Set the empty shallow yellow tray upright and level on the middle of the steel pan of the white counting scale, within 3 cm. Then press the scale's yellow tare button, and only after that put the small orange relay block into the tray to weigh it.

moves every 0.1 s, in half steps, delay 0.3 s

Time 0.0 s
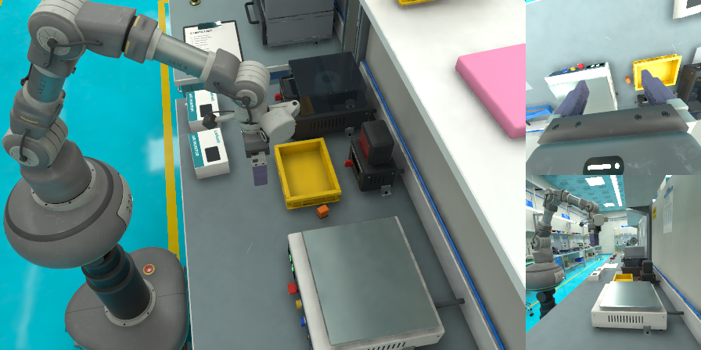C552 R486705414500600500483500599094e407617424

hold
R502508510502500496500
R506520527501500492492
R511540550503500484500
R518560575503500477486
R522576595505500469500
R526586607506500466491
R526588611507500464500
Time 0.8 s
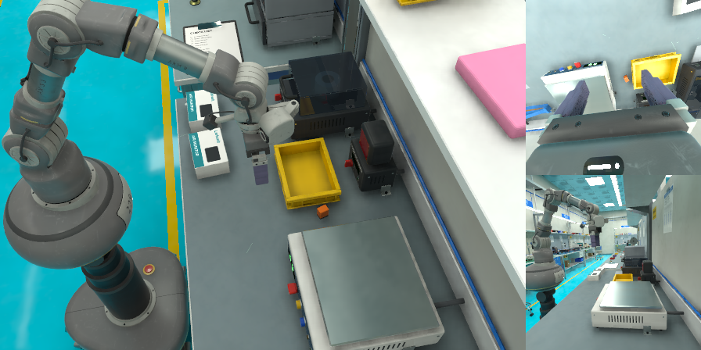C552 R487708418503600500483500599094e407617425

R525588613507500464494
R526588611507500464500
R525590613507500464494
R525590613507500464500
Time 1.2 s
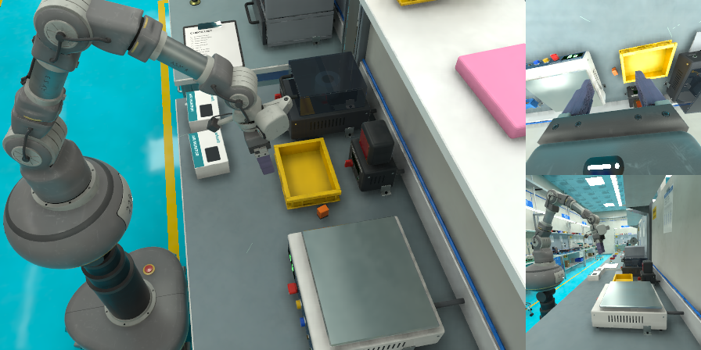C552 R491722434521598503483500599075e408617430

R525590613507500464495
R525588613505500463500
R525586613506500461494
R525586613506498461500
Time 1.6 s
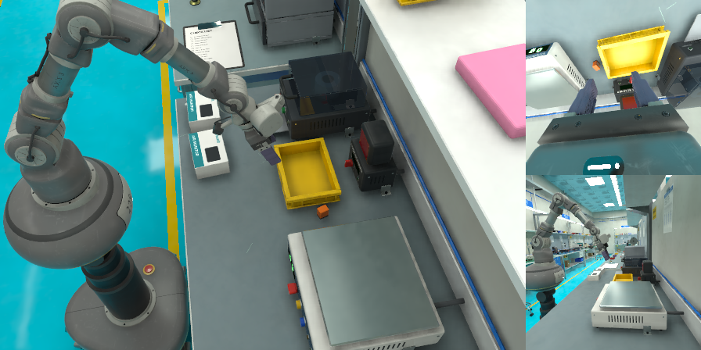C552 R495736452539592507483500599063e413622439

R525586613506498461495
R524586611506500466500
R523584608505500469497
R519572593503500477500
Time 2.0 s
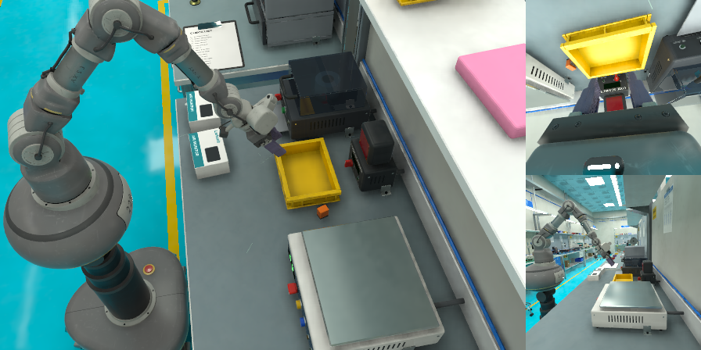C552 R499751470557582510483500599052e420632456

R514558574
R508538547
R502520525
hold
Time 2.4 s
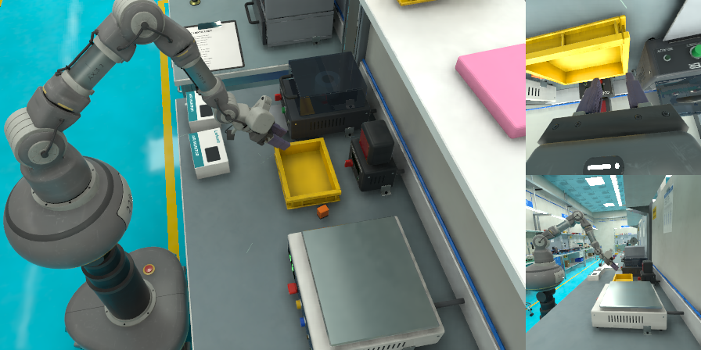C552 R503764488570570512483500598044e424648475

hold
hold
R510516502
R520532504
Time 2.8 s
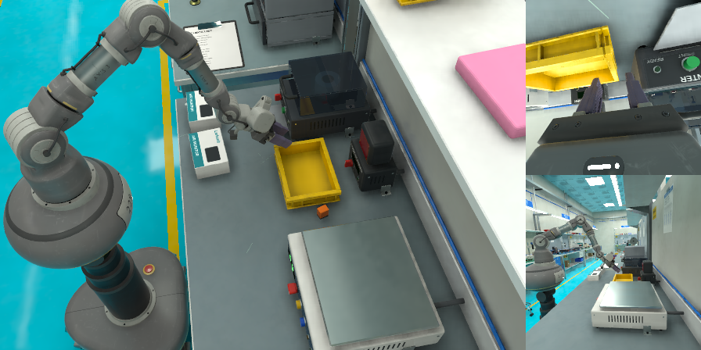C552 R504769494572569513483500598044e423654480

R532554507
R538566508
R534562506
R529550504
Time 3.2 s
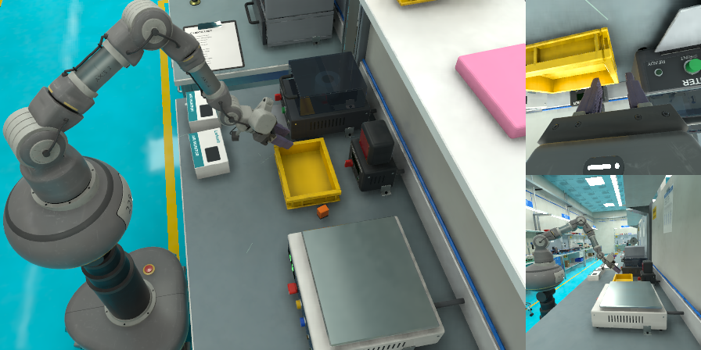C552 R506772494572569513482500598044e425656481

R516528503
hold
hold
R500500500500500500460
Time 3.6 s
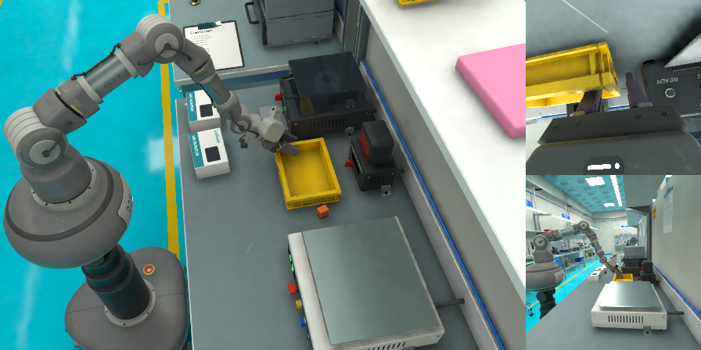C552 R511782495572569513483500598044e429666481

R500500500500500500460
R500500500500500500460
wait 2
R500500500500500500473
hold
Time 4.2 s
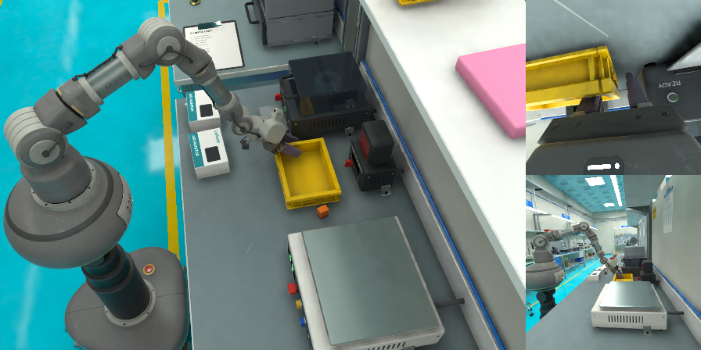C552 R512783496572569513483500598044e430668481

hold
R500496500
R500480500
R500456500
R501420494
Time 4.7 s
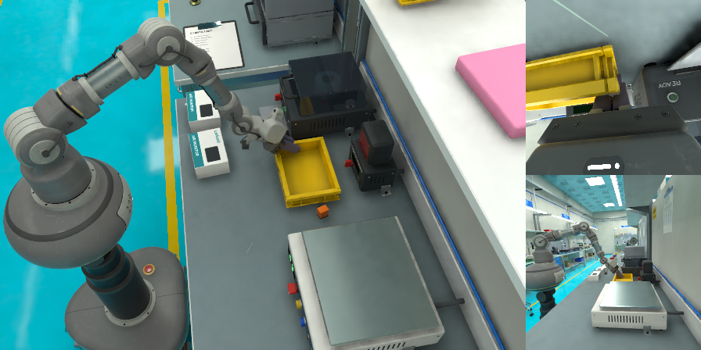C552 R512783496572569513483500598009e430668482

R504392486
R507376475
R511376465
R511398464
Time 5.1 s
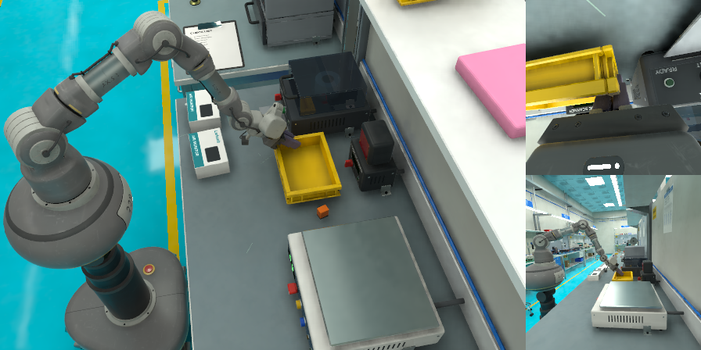C552 R512776495572569513483500598009e429664481

R512424468
R507456479
hold
hold
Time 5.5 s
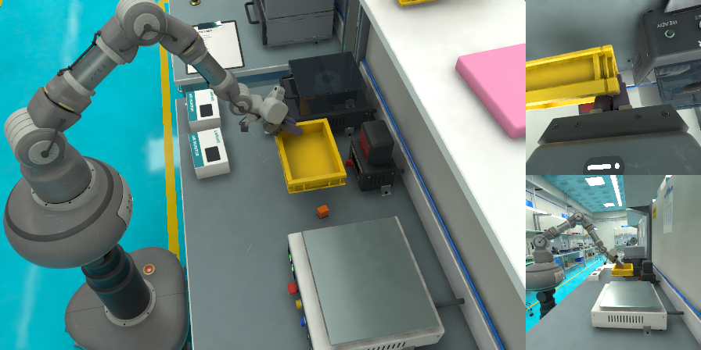C552 R513757490571569513482500598009e424648474

hold
hold
R504496480
R513496455
R526494420
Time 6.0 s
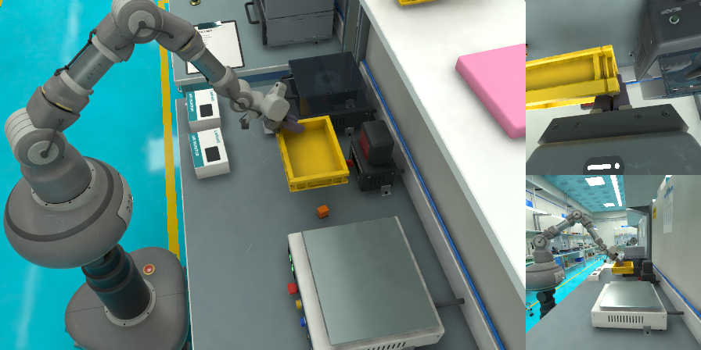C552 R514753489572569513483500598009e423644471

R533492392
R539490373
R541488363
R543488360
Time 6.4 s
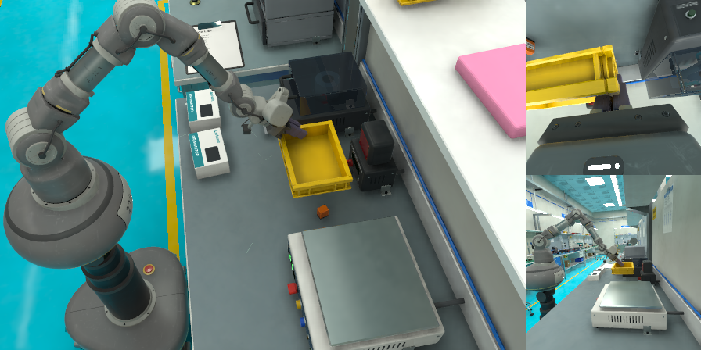C552 R517753481572569513483500598009e425643467

R543488360
R544488358
R544490358
R544490358
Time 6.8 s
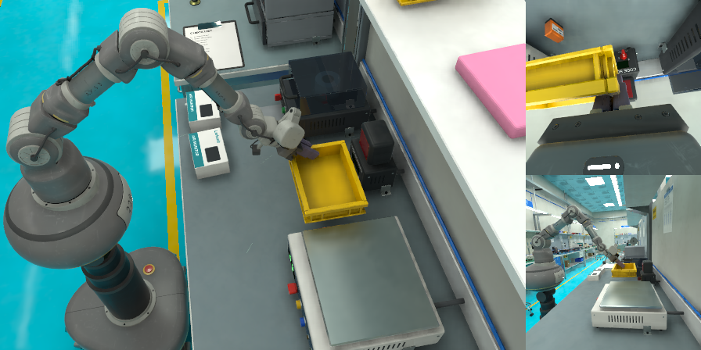C552 R524751459571569513482500598009e431642448

R544488358
R543488360
R543488360
R542492361
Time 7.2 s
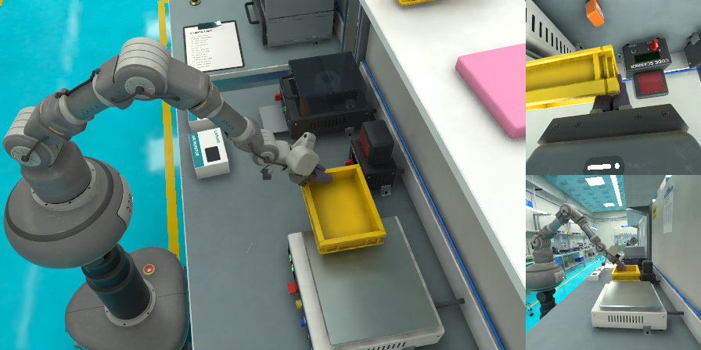C552 R531750436571569513482500598009e435644426

R542498368
R534518391
R524540419
R513550455499500497500
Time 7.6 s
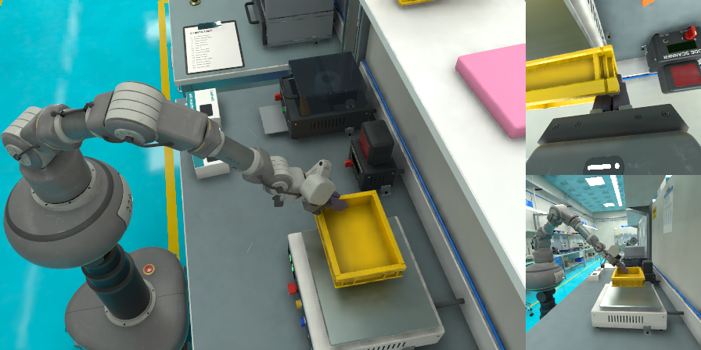C552 R538749414571569513482500598009e433651403

R506546481
R502528496
R499514502
hold
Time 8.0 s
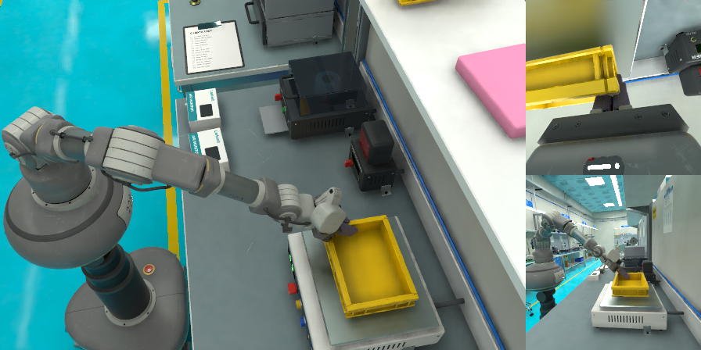C552 R543755400572568513482500598009e433664387

R499500502
hold
hold
R500500500500500500526
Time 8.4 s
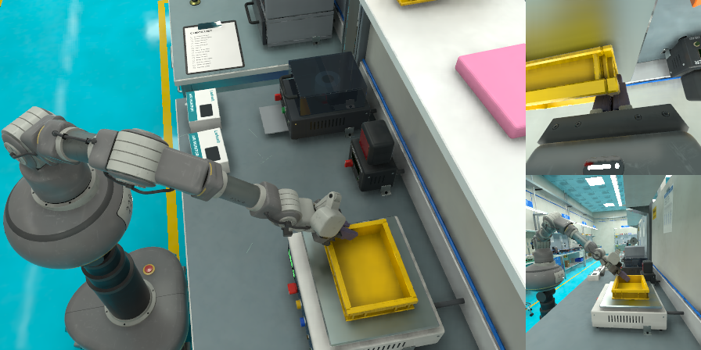C552 R543757400572569512483500598009e433665388

hold
hold
hold
hold
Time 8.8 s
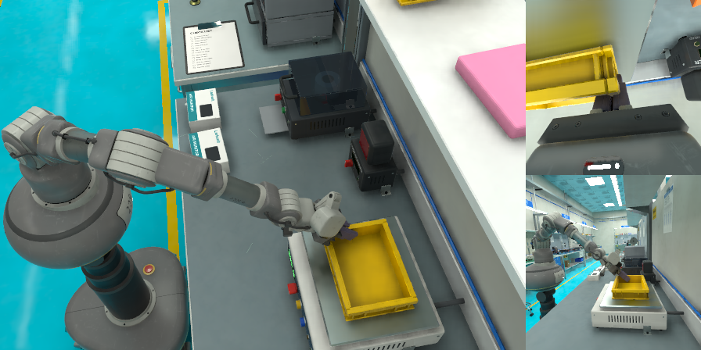C552 R543757400572569512483500598009e433665388

hold
hold
hold
R494490499
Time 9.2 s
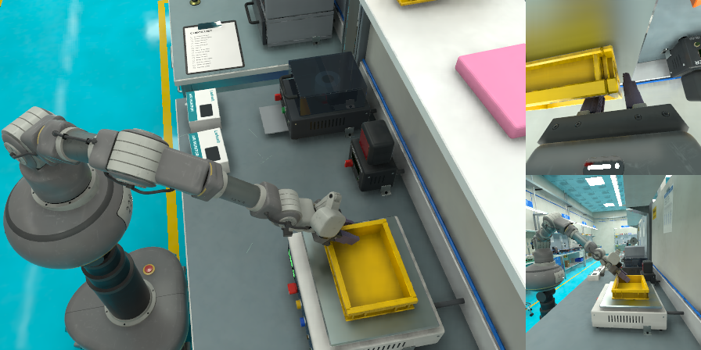C552 R543757400572569512483500598035e433665388

R487474499
R474450495
R462424492
R447414482
R431420464
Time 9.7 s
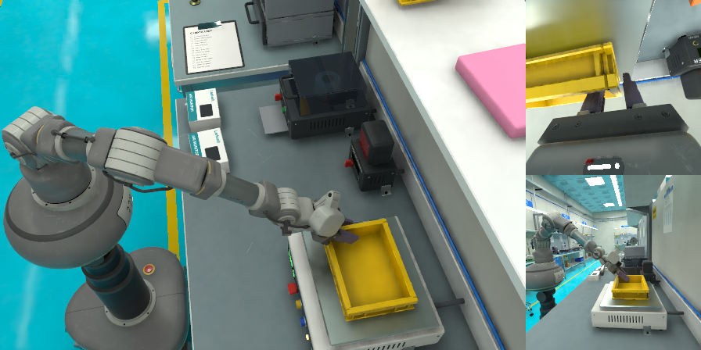C552 R542755400572568512483500598035e433664388

R418442443502498501492
R409468424
R405488411502498501480
R403496406
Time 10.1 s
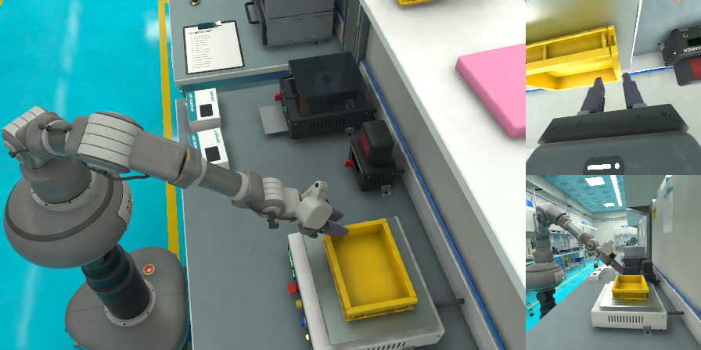C552 R533743397572568512483501599035e425652385

R404502404500500500486
R402506403
R405520407500500500495
R410540411
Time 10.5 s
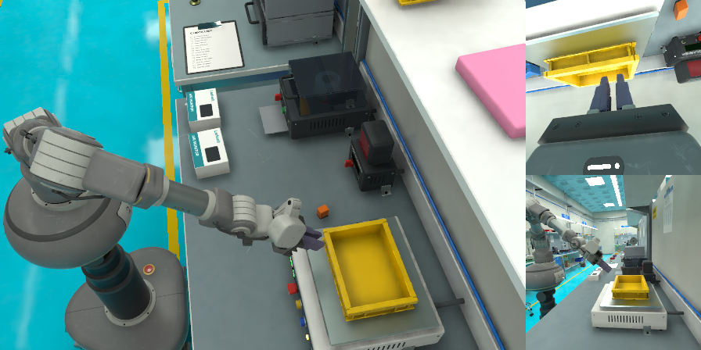C552 R516740380572568513483500598002e407648369

R422566423
R441594440
R464614463
R482628481
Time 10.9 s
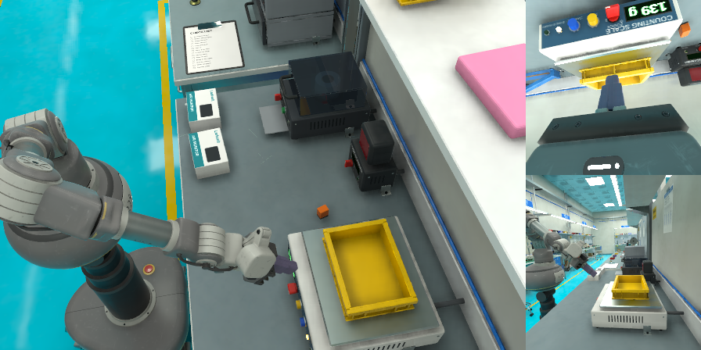C552 R503743367572568512483501599000e395651360

R498630495
R510626502
R520608504500500500500
R526580505
